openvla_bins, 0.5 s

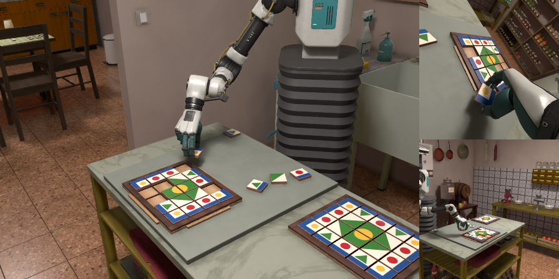R -54 37 1441, 4 89 45, -34 43 -84, 46, tips 16 17 124, 24 78 126, 6 78 125, -10 43 56, -22 42 51. Base. Camera 751, -3 -89 -45

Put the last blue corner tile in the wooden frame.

107 142 110 130 195 161 83 128 128 128 128 128 128 128 128 128 128 128 128 128 128 128 128 128 128
